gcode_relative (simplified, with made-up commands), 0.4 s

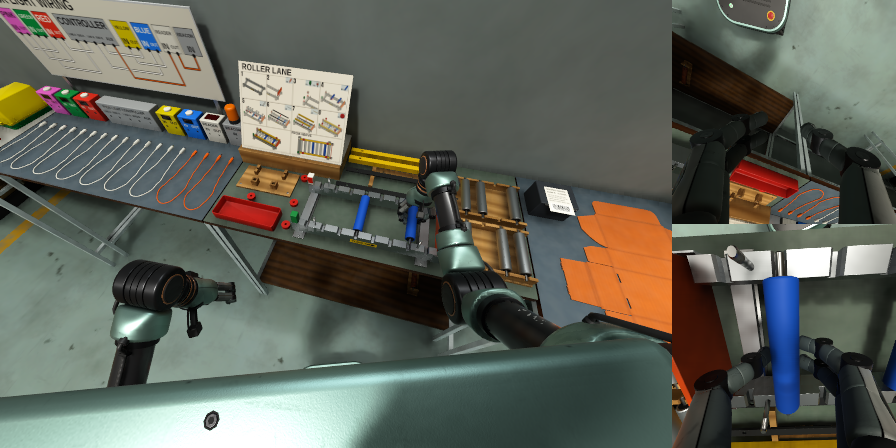R 561 -292 73, 0 0 -100, 33 94 0, 25, tips 0 -20 145, 12 22 146, -12 22 146. L 331 270 129, 21 0 -98, -15 99 -3, 36, tips 0 27 145, 12 -26 146, -12 -26 147. Base. Camera 124 -6 731, 55 -5 -83, -8 -100 0

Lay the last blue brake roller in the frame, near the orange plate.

T1 G91 G1 X0.3 Y-2.0 Z-10.5 A0.5 B0.5 C-0.5 S10.3
T2 G91 G1 X0.0 Y0.0 Z0.0 A0.0 B0.0 C0.0 S36.1
